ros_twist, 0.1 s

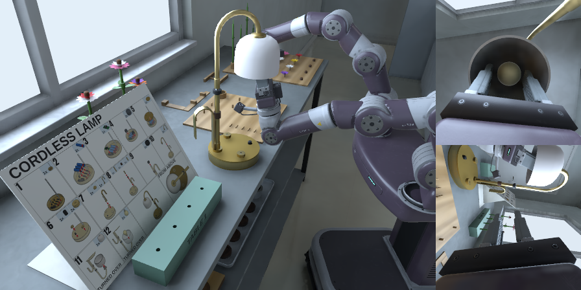R 545 -221 1017, 42 91 -6, -26 18 95, 27. L 526 11 1099, 26 -9 96, 13 99 6, 62. Base. Camera 637 920 1421, 0 -84 -55, -100 0 0

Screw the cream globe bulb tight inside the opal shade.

right_twist: {linear: {x: 0.000, y: 0.000, z: 0.000}, angular: {x: 0.00, y: 0.00, z: 0.00}}
right_gripper: {position: 0.027}
left_twist: {linear: {x: -0.022, y: 0.008, z: -0.151}, angular: {x: 0.43, y: 1.16, z: -0.02}}
left_gripper: {position: 0.062}
cmd_vel: {linear: {x: 0.000, y: 0.000}, angular: {z: 0.00}}
